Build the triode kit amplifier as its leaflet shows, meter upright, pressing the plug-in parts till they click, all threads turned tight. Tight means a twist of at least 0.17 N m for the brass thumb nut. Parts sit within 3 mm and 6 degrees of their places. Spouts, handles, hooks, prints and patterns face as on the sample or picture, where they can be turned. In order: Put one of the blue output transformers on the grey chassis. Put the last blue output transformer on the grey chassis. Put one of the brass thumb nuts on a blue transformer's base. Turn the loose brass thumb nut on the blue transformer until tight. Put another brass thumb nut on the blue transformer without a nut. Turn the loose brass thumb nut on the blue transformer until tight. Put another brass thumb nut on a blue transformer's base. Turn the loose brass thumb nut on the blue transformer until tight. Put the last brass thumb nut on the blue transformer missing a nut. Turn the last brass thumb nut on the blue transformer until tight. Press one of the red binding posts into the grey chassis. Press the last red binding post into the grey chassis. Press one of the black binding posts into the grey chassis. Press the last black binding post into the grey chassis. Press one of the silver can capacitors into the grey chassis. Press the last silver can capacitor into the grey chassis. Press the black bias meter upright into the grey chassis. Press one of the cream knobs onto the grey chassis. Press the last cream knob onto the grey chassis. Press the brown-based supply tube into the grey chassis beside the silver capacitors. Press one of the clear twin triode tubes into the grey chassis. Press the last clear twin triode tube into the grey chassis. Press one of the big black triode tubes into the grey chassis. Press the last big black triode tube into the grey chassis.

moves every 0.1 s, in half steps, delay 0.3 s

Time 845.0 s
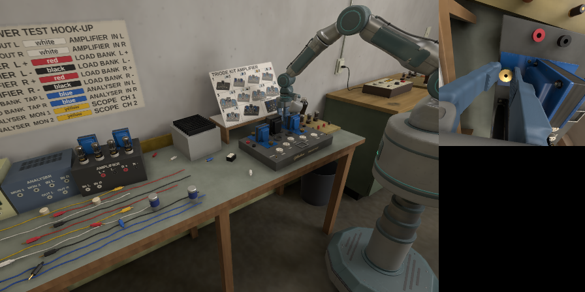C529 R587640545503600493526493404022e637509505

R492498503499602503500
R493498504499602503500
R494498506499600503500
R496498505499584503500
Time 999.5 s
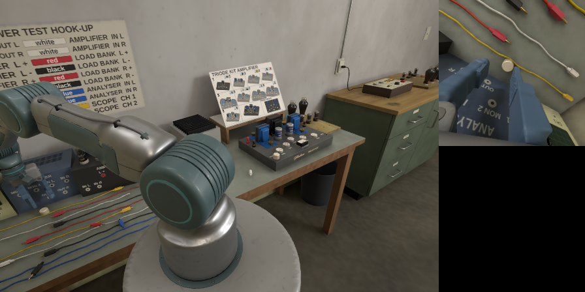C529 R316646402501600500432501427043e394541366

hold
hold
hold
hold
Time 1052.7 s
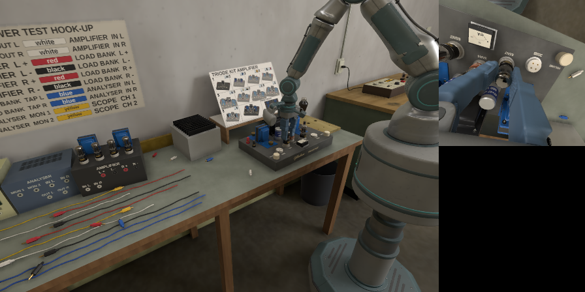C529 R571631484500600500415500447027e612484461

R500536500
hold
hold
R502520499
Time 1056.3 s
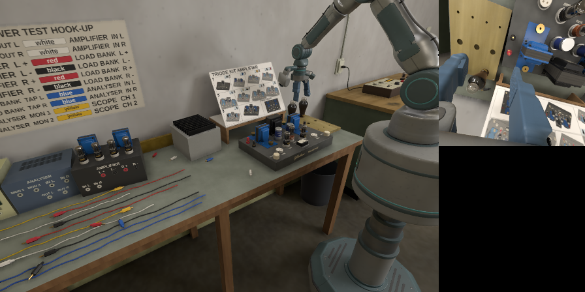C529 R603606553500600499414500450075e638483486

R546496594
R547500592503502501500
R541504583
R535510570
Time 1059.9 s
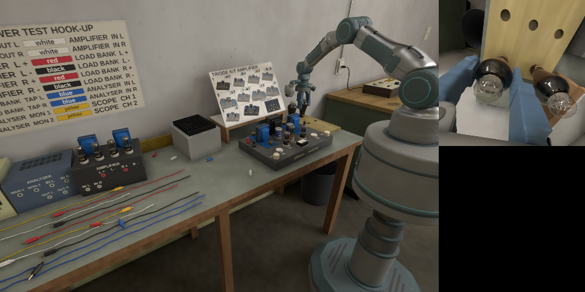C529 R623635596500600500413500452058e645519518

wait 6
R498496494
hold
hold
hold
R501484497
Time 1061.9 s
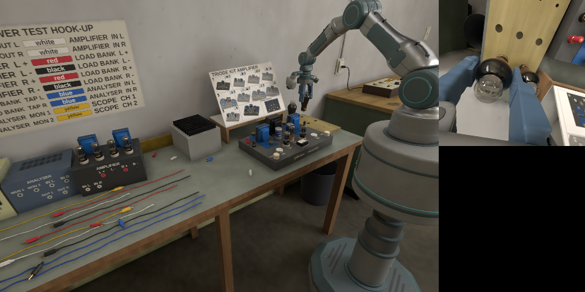C529 R622619585500600501413501451058e645502508

R483478389
R483478389498498501500
R482480390
R483482391498498501500
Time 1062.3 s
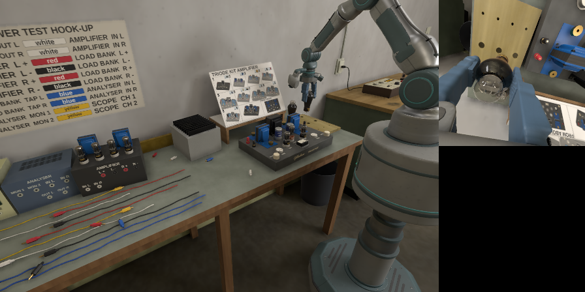C529 R618612563500600501413500450058e645487494

R483484389
R483484389499498498500
R482488390499498498500
R481494392498498501500
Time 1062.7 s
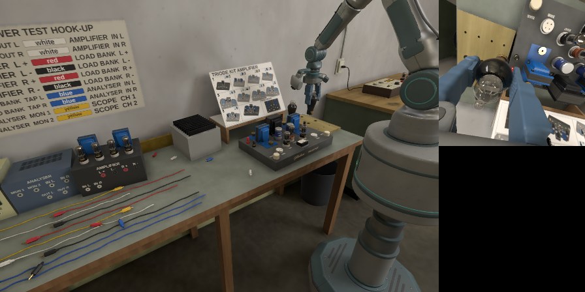C529 R615609539500600501414500449058e645476479

R486502406498498501500
R489510423
R492520445
R494528466
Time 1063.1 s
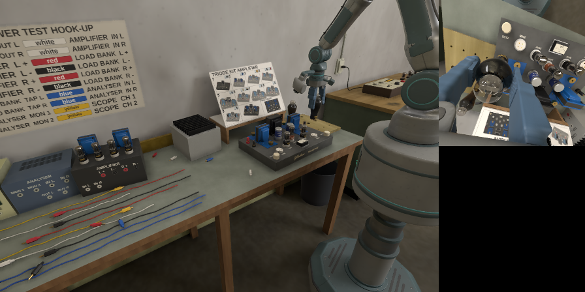C529 R611607516500600501415501448058e645469465

R498528482
R500524493
R502512499
R502502499
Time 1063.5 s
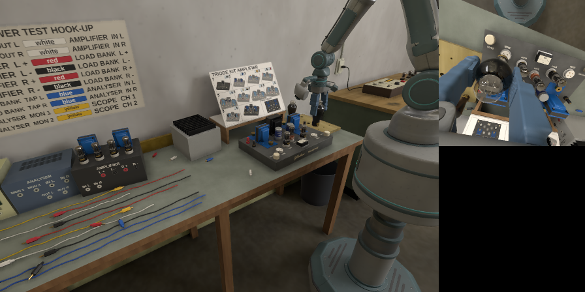C529 R609611504500600501415500447058e643468461

hold
hold
hold
hold
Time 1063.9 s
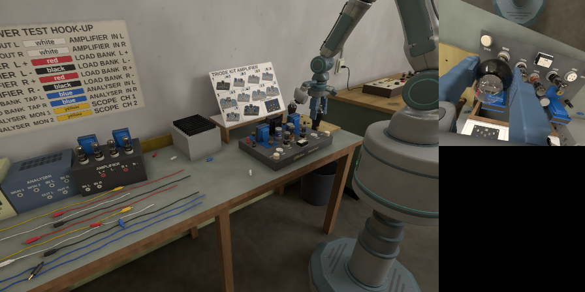C529 R609615503500600500415500447058e641470464

R502498499
R503500501
hold
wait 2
R499508498500498500500
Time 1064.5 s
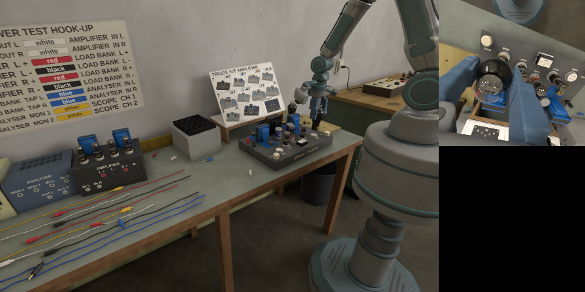C529 R610615503500600500415500447058e641470464

R499518498
R500516500
R502508499
R502502499
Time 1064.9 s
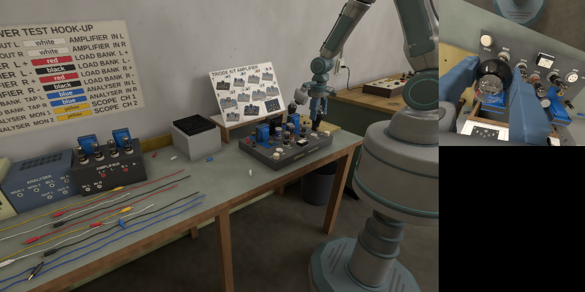C529 R609617503500600500416500446058e640471466

hold
hold
hold
R501502497
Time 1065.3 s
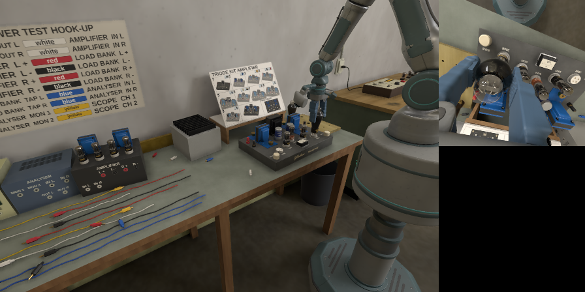C529 R609619503500600500416500447058e639472467

R501506497
R501508497
R501508497
hold
hold
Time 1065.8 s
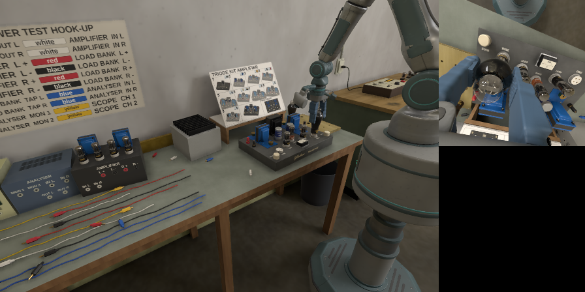C529 R609620503500600500416500446058e638472467

hold
hold
R502506499
R502516499
R502520499
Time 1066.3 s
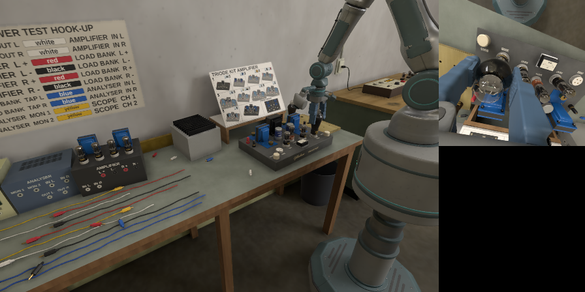C529 R609621503500600500416500446058e638473468

R502522499501500502500
R502530499
R502536499
R502538499
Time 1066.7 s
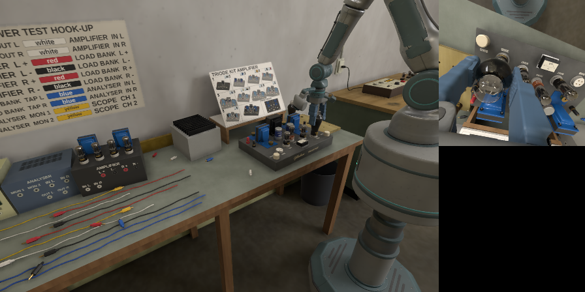C529 R609623503500600500415500447058e637474470

hold
hold
R501520497
R501506497
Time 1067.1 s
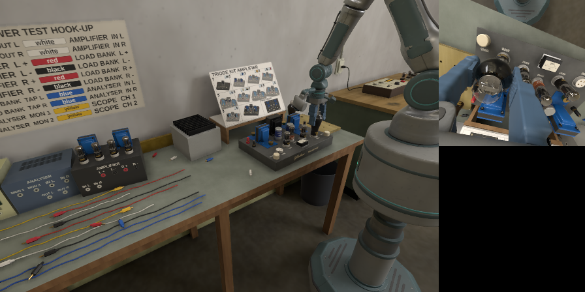C529 R609623503501600503415502447059e636474470

R501500497
R501496497
R501494497
hold
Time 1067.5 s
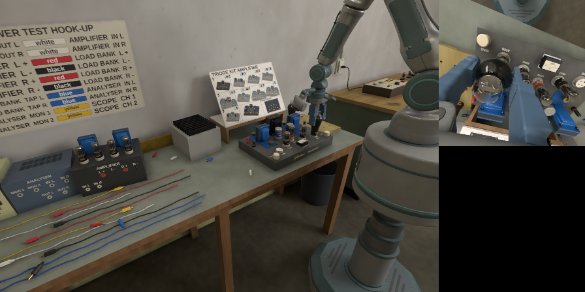C529 R609623503501600502415502447059e636474469

hold
R501494497495500503510
R501494497495500503508
hold
R501496497498500504500
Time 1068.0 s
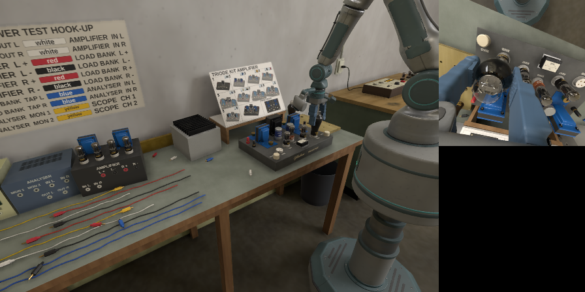C529 R609623503501600502415502447059e636474469

R501492497
R498480497
R498460497
R499440496
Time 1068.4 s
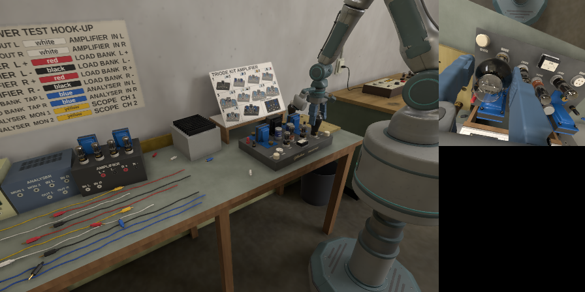C529 R609622503500600501415500447067e637473469

R501424502
R502416506
R499426527500494500500
R497448560499488498500
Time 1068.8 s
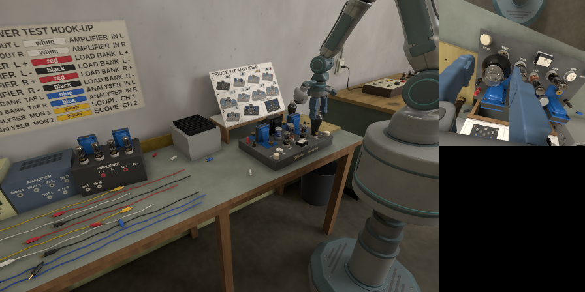C529 R609613503499600501415500447067e641470463

R494472588499484498509
R494488603499482498500
R495496604500482500500
R495500604502482499500
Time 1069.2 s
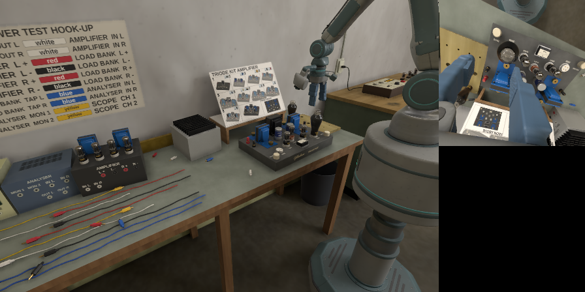C529 R608599512499600500419500442067e648466458

R495502604502482499500
R495506604502480499500
R493508605503480501500
R493512605503482501500
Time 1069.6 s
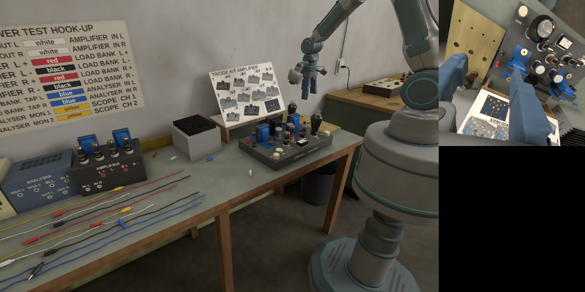C529 R606599535500600499427500431076e644472471

R494514603503482501500
R493518598502482499500
R494522588502484499500
R494528574503488501500
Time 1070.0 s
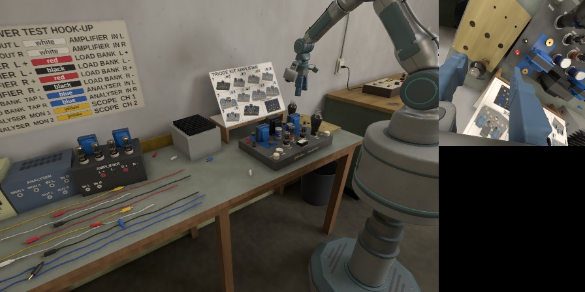C529 R605601558500600499438499422076e641482486

R496532551503490501500
R497536528
R499534513503498501500
R499528503
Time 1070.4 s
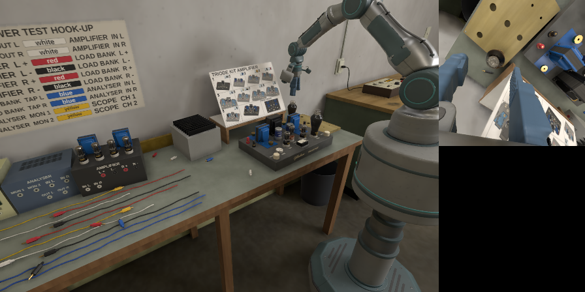C529 R603607577500600499447499415076e638495499

R501518497
hold
hold
hold
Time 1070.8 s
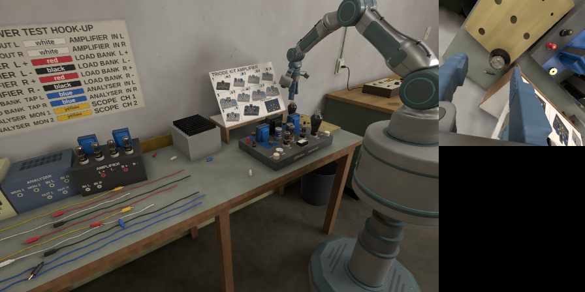C529 R603614580500600500449500414076e637501504

hold
hold
R499496496
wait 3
R502504499
R503514498
R503532498
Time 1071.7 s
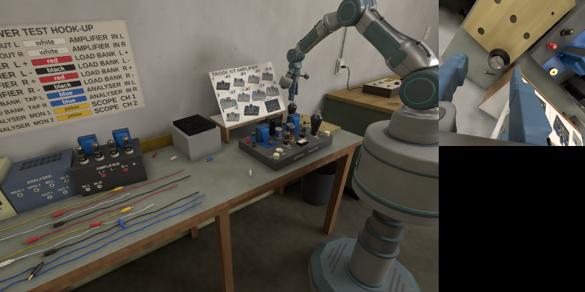C529 R603615579500600500449500414076e637502504

R501546497
R501554497
R499556498
R499550496
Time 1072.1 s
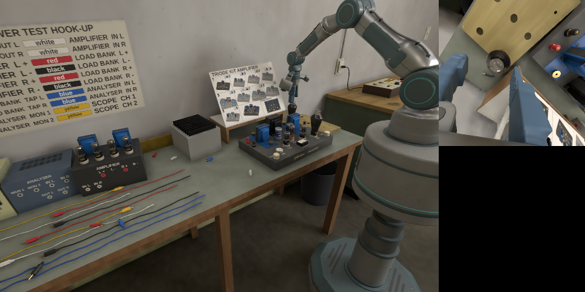C529 R603620579500600500449500414076e636503505

R501540497
R503526501
R505516504
R504504502
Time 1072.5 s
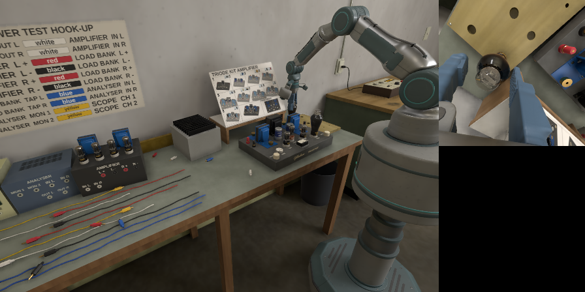C529 R603632580500600500449500414076e635510509

hold
hold
R501498497500500500496
hold
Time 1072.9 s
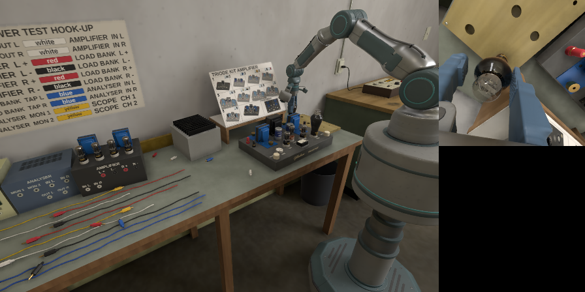C529 R604635580500600500449500414076e635513511

hold
hold
R501496497500500500460
R499496498500500500460
R499496498500500500460
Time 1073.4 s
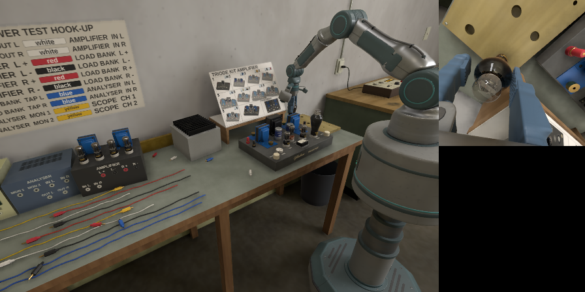C529 R604635581500600500449500414072e635513511

R501496497502500499490
R501496497502500499490
R501496497500500500490
hold
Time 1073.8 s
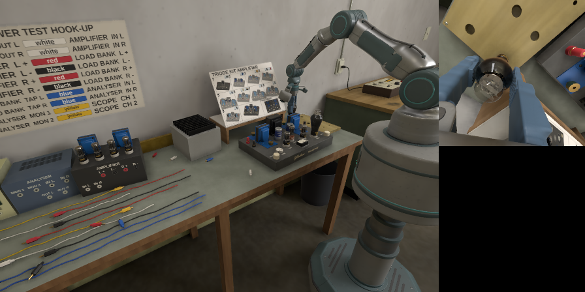C529 R604635581500600500449500414058e635513511

hold
hold
hold
R501484497
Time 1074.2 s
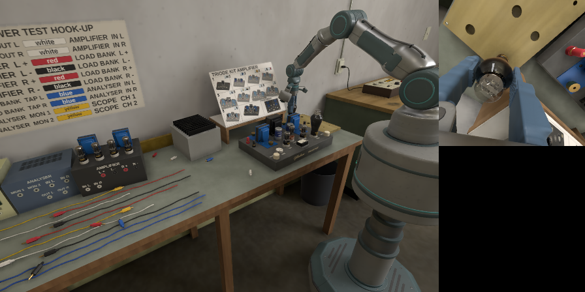C529 R604635581500600500449500414058e635513511

R501466497
R501442497
R499422496
R496404486
R489396473
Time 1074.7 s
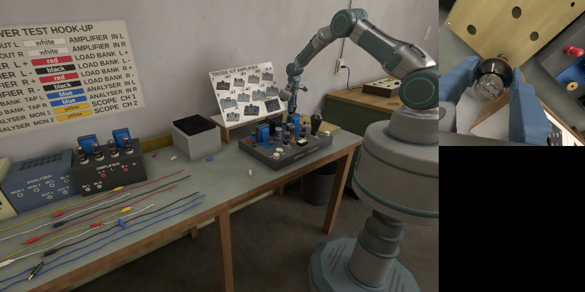C529 R604632581500600500449500414058e635511510

R482404452500498500500
R473418431
R467436414
R461450406
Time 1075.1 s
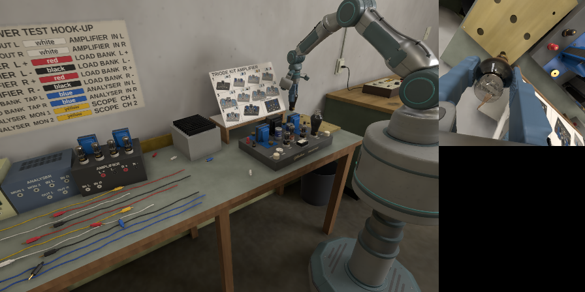C529 R603614578500600500449500414058e637500503

R461464401
R460472400500498500500
R459478395
R459482395498498501500
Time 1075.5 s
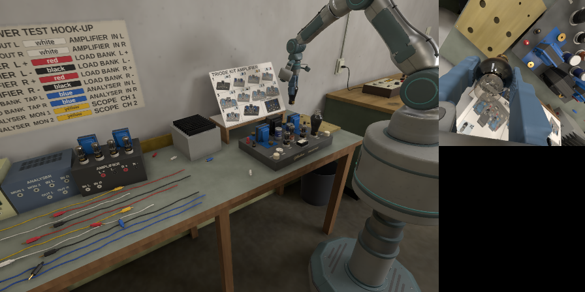C529 R596600562500600501449500414058e636487489

R457486396
R457488396
R457488396
R459486395498498501500
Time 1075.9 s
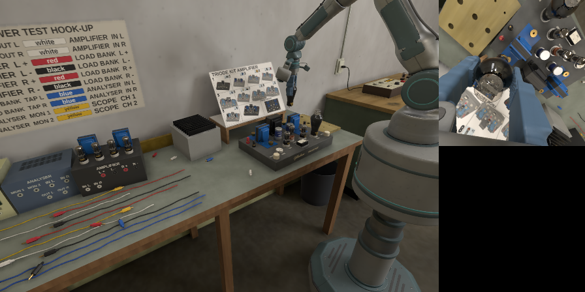C529 R588595540500600501450501413058e635478476

R459486395
R459488395498498501500
R457490396
R457494396500498500500
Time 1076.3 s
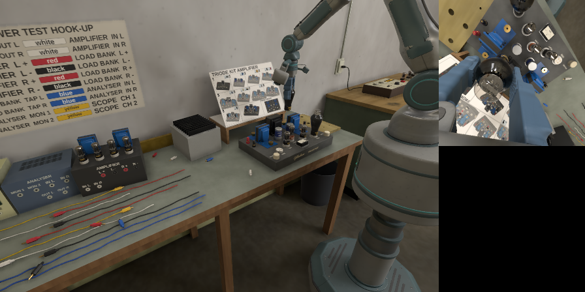C529 R578593515500600501451501413058e634471461

R459502395
R460510397498498501500
R462522403
R464534413
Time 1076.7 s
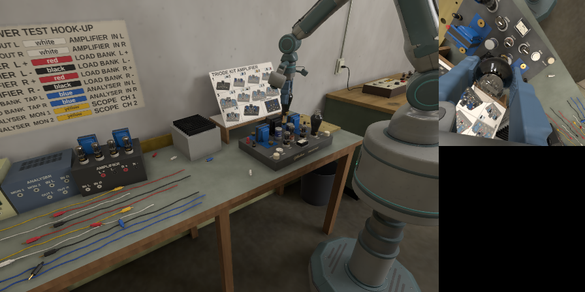C529 R570592496500600501452501412058e633469453

R472550430498498501500
R480562448
R490566471
R497562488
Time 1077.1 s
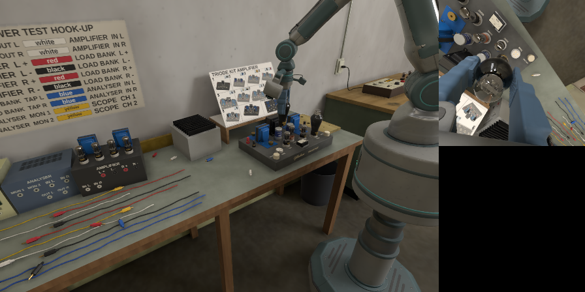C529 R561598473500600501453501412058e625471446

R502548496
R503530498
R504512499
hold
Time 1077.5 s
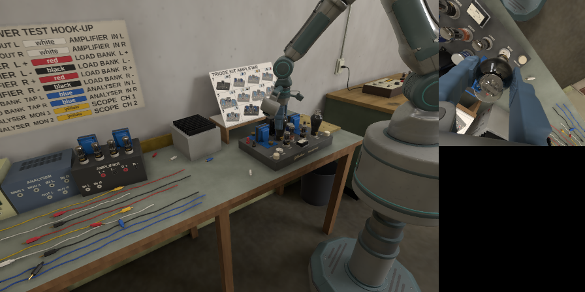C529 R558610467500600500453500412058e618475446

hold
hold
hold
hold
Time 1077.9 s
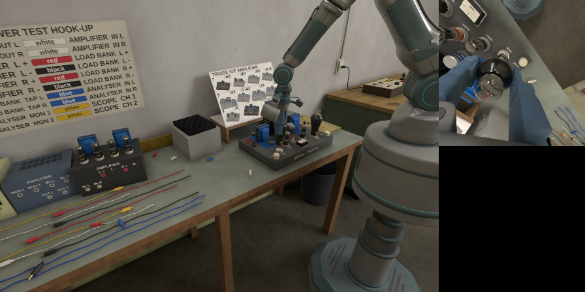C529 R559615467500600500453500412058e616477447

R504498502
hold
R504496502
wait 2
R504506499
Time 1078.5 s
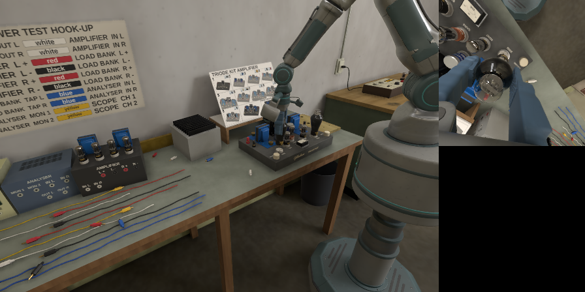C529 R559615468500600500453500412058e616477448

R507512500
R507514500
R506510498
R504506499
R504502499
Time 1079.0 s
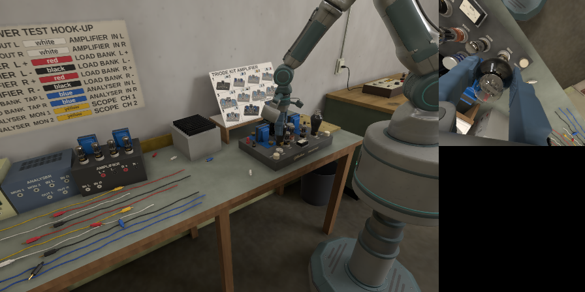C529 R559617468500600500453500412058e615477448

hold
hold
hold
R502500499
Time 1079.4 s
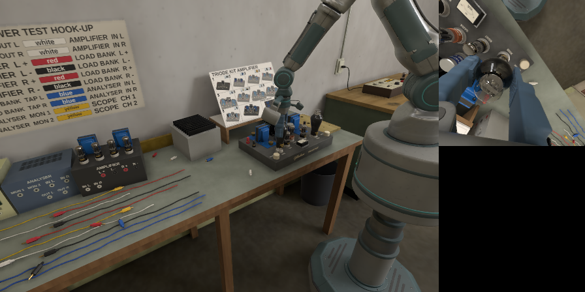C529 R560619468500600500453500412058e614478448

R502504499
R503508501
R503508501
R503504501
hold
